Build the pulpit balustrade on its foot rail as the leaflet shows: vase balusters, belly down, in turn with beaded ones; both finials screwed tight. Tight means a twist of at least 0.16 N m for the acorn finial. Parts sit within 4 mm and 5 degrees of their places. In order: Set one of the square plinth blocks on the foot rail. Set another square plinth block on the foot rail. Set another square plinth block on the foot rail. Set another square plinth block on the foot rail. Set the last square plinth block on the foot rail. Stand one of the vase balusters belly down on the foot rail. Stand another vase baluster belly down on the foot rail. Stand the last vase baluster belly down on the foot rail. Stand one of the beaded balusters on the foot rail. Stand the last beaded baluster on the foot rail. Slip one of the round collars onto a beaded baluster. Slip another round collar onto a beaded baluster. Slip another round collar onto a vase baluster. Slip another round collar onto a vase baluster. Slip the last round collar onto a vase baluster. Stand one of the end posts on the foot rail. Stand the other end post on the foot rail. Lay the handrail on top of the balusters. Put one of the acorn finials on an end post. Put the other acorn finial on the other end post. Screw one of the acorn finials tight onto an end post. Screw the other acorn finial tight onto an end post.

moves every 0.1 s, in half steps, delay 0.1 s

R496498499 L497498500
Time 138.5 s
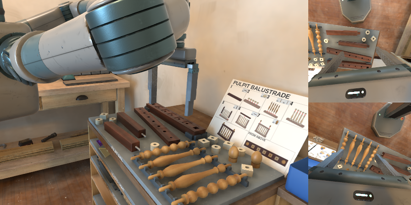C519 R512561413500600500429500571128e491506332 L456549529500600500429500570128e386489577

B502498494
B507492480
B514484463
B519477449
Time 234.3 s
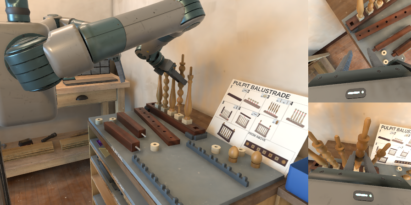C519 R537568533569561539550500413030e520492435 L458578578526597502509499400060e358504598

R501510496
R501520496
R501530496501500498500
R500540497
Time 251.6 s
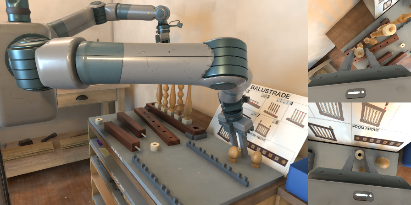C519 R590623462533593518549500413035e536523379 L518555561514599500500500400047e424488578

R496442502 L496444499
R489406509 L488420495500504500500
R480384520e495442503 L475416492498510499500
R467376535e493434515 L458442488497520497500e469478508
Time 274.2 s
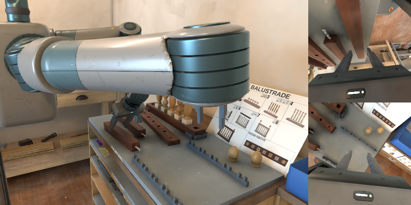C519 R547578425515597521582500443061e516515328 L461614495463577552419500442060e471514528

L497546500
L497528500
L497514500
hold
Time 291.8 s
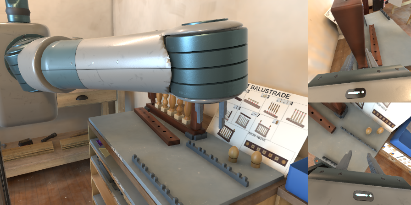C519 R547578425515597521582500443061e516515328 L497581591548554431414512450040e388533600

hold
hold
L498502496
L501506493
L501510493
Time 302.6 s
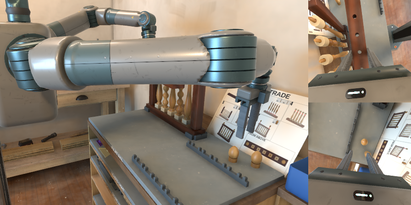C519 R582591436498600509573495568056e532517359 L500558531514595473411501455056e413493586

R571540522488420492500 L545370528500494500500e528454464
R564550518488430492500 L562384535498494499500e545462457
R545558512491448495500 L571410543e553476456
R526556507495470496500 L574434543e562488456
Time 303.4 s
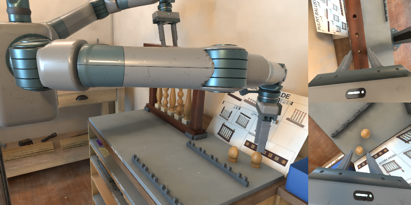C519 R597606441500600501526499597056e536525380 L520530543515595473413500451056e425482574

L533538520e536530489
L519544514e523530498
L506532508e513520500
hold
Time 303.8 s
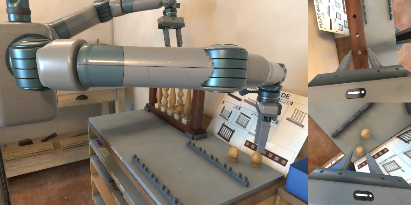C519 R597606441500600501526499597056e536525380 L526536546515595473413500451056e431486572

L496500499
hold
R497498500
hold
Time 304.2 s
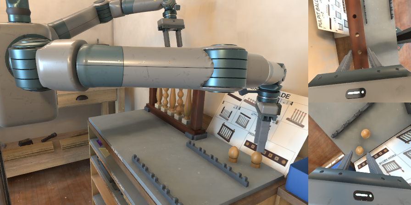C519 R596605441500600501526499597056e536525379 L526537546516595473413500451056e431486572

hold
R496516502 L496502502500498500500
R494536500 L495506503
R496554499 L495514503498498499500
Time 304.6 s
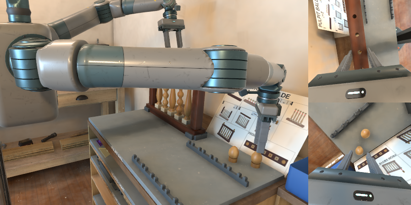C519 R596607441500600501526499597056e536526380 L526538546516595473413500450056e431487572

R496560499 L496518502
R496556499 L496514499
R496548499 L496506499
R498530499
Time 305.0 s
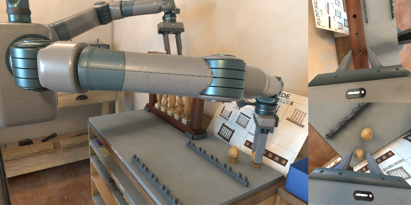C519 R596617441500600500526500597056e536531381 L526541547516595473414500450056e430488573

hold
R497502500
hold
hold
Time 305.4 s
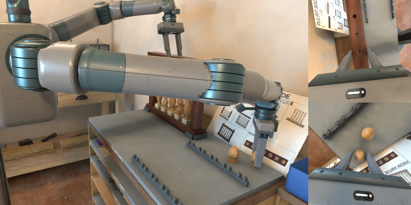C519 R596621441500600501526499597056e536533381 L526542546516595473414500450056e430488574

L497510500
L497526500
L496538499
L494538500
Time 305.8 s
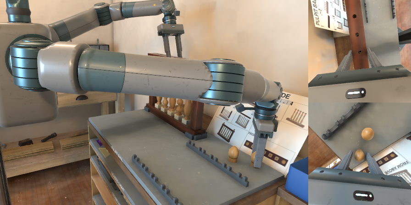C519 R596621441500600501526499597056e536533381 L526544546516595473414500450056e430489574

L496524502
hold
hold
L497502500500500500500
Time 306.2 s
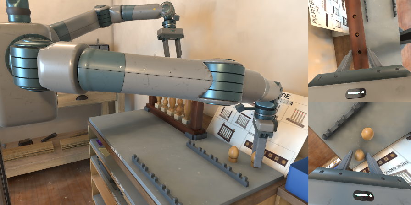C519 R596620441500600501526499597056e536533381 L526548546516595473414500450056e430492575

hold
R497498500
R497498500500500500469 L496504499500500500511
hold
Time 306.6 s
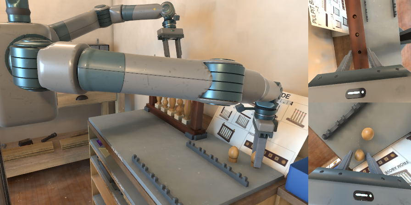C519 R596621441500600501526499597056e536533382 L526548547516595473414500450058e430492575

hold
hold
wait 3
R497472500 L496472502
R496444502 L493448502500498500500
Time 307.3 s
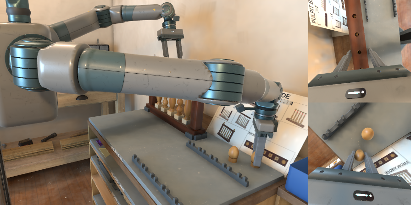C519 R596621441500600501526499597036e536533382 L526549546516595473414500450067e430492575

R492408506 L482424500500496500500
R484388513 L466418500500492500493
R475376529 L453434502500488500500e465462507
R466378542499500502500 L445458506500484500500
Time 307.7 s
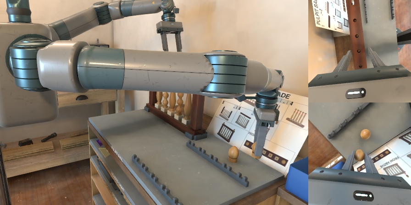C519 R596608442501600501526499597036e536527380 L524539546516595473415500448067e428487575

R459384557 L435484508502482501500
R454390563 L423498513500476503500
R450392568 L406508520500468503500
R450392568e494440547 L391518525500460503500
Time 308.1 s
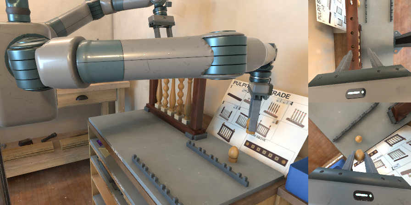C519 R589588450500600500526500597036e536517383 L514534547519595476421500439060e417482579

R447392568 L386530534502456501500
R447392568 L391540541500456503500
R447396571 L401550547500456503500e399516537
R447400573 L409556551500454503500
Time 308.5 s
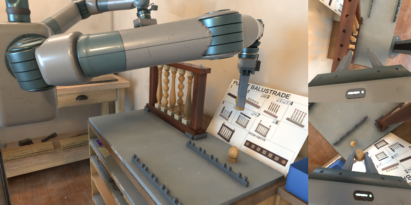C519 R581570462500600500526500597036e535506389 L495539553523596482439500421060e397483587

R446404575 L415562553500454503500
R443406575 L417564553500454503500
R442406577 L420566556500454503500
R441408578 L420566556500454503500
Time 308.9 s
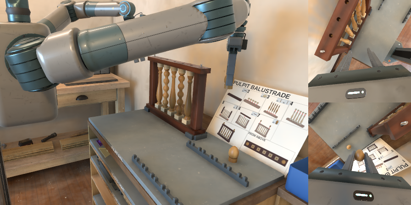C519 R572553475500600500526500597036e532497400 L480549562526596489463499407060e380487593

R441412581 L422568557500454503500e428538517
R438416581 L422570557502454504500
R439422580 L426578552502458504500
R442434577 L435586545502464504500
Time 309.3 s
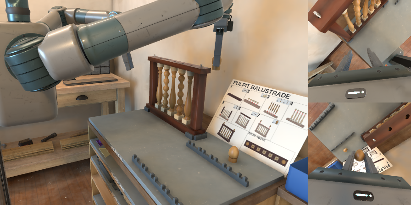C519 R561538489500600500526500597036e527489413 L467562572527596496490499400060e366494596

R451460563 L454580529502474501500
R463490550 L474566515
R477520527 L490538502500494500500
R488534511 L497516497
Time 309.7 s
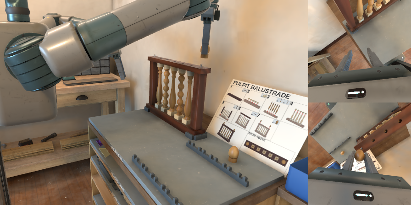C519 R552530502500600500526500597036e522485425 L458576579526596502508499400060e358503598

R496530502
hold
hold
hold
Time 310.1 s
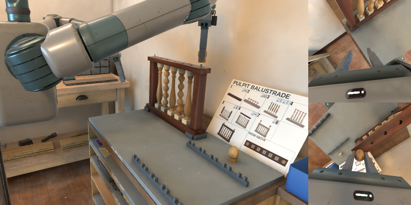C519 R551535503500600500526500597036e523487425 L458578579526597502508499400060e358504598

hold
R498498496
hold
hold
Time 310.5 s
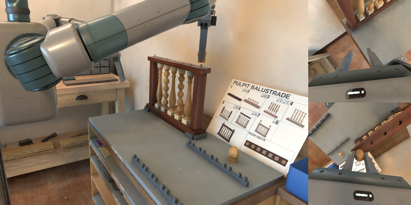C519 R551535504500600500526500597036e523487425 L457578579526597502508499400060e357504598

hold
R498498493 L500498494
R499498492 L501498493
hold
hold
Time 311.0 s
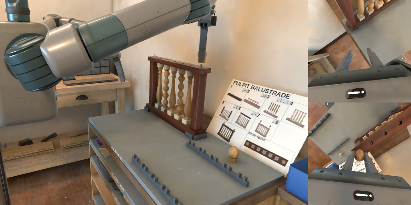C519 R551535503500600500526500597036e523487425 L458578578526597502508499400060e358504598

hold
hold
R497502497
R497508497
R498514496
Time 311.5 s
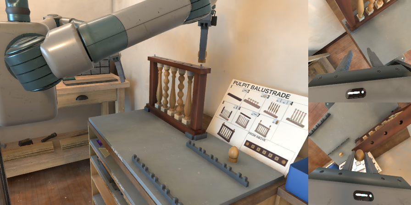C519 R551535503500600500526500597036e523487424 L458578578526597502508499400060e358504598

R498516496501500498500
R498516496
R498516496
hold
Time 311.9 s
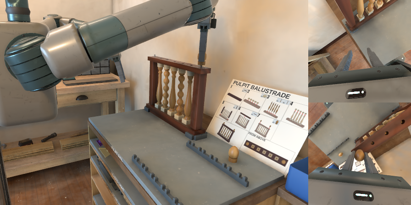C519 R551538503501600500526499597036e524488423 L458578578526597502508499400060e358504598

hold
hold
L514500475501502498496e525486498
L533504449500502494500e545476497
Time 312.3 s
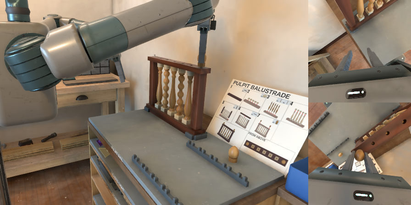C519 R551539503501600500526499597036e524489423 L458578578526597502508499400060e358504598

L556508416499506492500
L570510397499506489500
L578512385499508486500
L580514379499508486500e617482487
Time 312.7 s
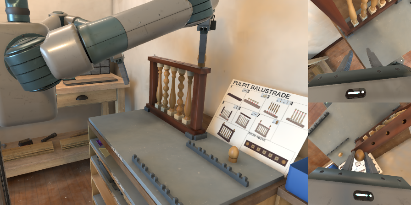C519 R551539503501600500526499597036e524489423 L466579567530595501506499400056e368499597

L580514376497508485500e620480480
L583514376497508485500e626484474
Re496498507 L583512376497508485500e627492469
L582512378497510485500e628498462
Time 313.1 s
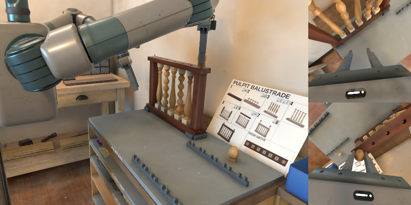C519 R551539503501600500526499597036e524489423 L480582547537593499502499400056e389495595

L582512378497510485500
L583514379497508485500
L586514382497508485500e625520447
L591512385497508485500e620520440
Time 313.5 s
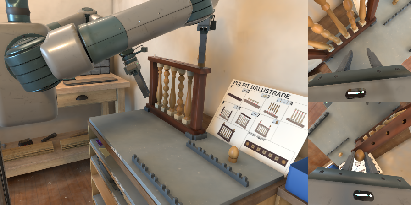C519 R551539503501600500526499597036e524488423 L495585527545589496496498400056e411495588

L594512388497508485500e616526436
L595512389497508485500e611534432
L600512393499508486500e605538430
L603510396497508485500e598538426
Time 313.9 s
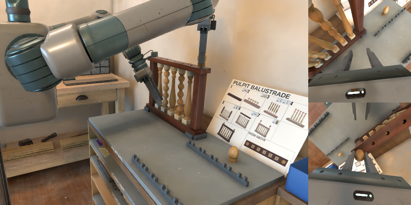C519 R551539503500600501526499597036e524488423 L511588508551585493491497400056e432499577

L605512400497508485500e592540421
L608510403499508483500e586540418
L609510404500508484500e579546420
L609510407500508484500e575546416
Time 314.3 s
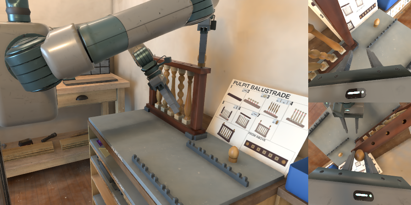C519 R551539503500600501526499597036e524488423 L530590490558581490486497401056e448505564

L611510408499508486500e569546414
L611510408497506485500e564546410
L611510408497506485500e561548405
L610510410497506485500e556548401
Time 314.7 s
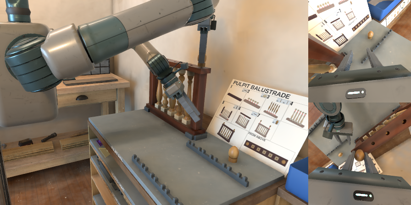C519 R551539503500600501526499597036e524488423 L549593474563577486481498402056e461511549

L610510410500508484500e549550400
L608512414500508484500e545552396
L599524419499506486500e539560396
L586536434499506486500
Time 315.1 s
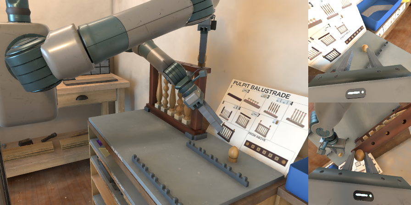C519 R551539503500600501526499597036e524488423 L568595458568571483477499403056e470519531

L558546455
L534546476
L514532493
L504516501
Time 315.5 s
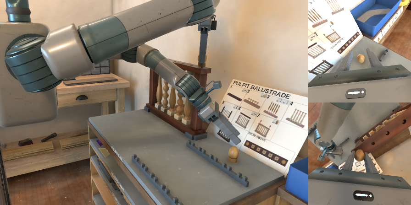C519 R551539502500600501526499597036e524488423 L580603448571568481474500403056e475529518

hold
hold
hold
hold
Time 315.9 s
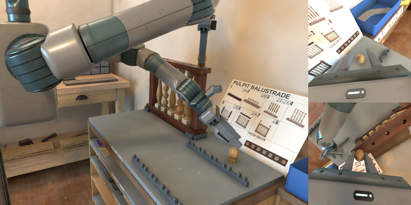C519 R551539503500600501526499597036e524488423 L581605448572567481474500403056e475531517

hold
L496498505
L495498506
L495498506
hold
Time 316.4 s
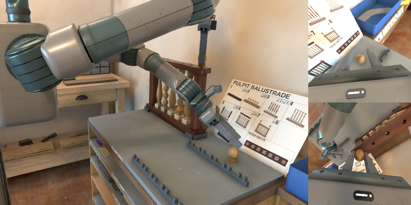C519 R551539503500600501526499597036e524488423 L581605448572567481474500403056e475531517

hold
hold
L497516500
L497536500
L497554500
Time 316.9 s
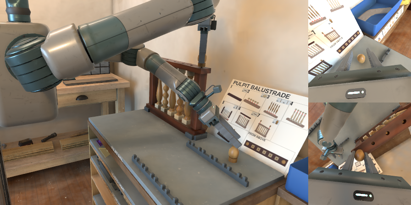C519 R551539503500600501526499597036e524488423 L581605449572567481474500403056e475532518

L496560502e498548490
L496558502e498544487
L496550502e498538487
L497530500e497528492
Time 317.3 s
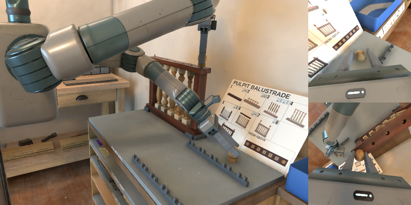C519 R551539503500600501526499597036e524488423 L581614449571567481474500403056e474539516

Le498514493
hold
L497498500500500497468
hold
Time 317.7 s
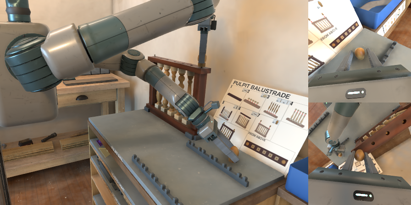C519 R551539503500600501526499597036e524488423 L581620449572567481474500403056e474542515

L496498502500500500500
hold
hold
L497498500
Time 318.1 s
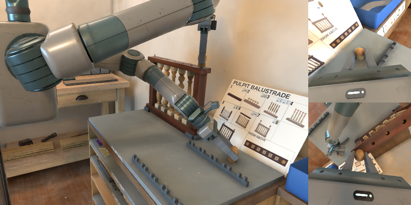C519 R551539503500600501526499597036e524488423 L581620449572567481474500403036e474542515

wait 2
L497472500
L495444503
L485408511500498500500e499432528
L469388521500494500500e495420546
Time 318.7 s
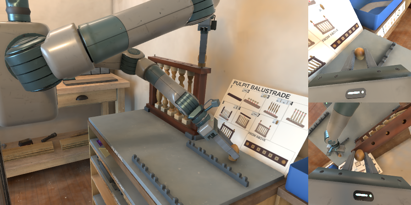C519 R551539503500600501526499597036e524488423 L581616449572567481474500403036e474540516

Re498506509 L446388538500490500500e486416565
L426402552500486500500e479424577
L411412563500482500500e470434587
L402424571499480502500e465440586
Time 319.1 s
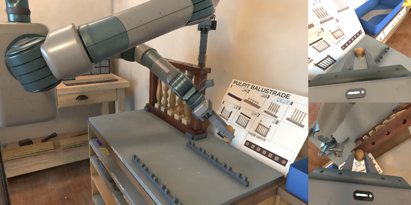C519 R551539503500600501526499597036e524488423 L574598454573567485479500402036e472526526

L399428574499480502500e463442579
L399430574500478500500e460440574
L398430573502478501500e457442571
L398432573502478501500e455444567
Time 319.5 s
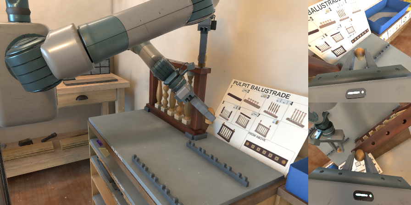C519 R551539503500600501526499597036e524488423 L557586466575566493491499400036e466515541

L399432574500478503500e453442560
L399432574500478500500e450442558
L399430574500478500500e447442555
L398432576502478501500e444442552
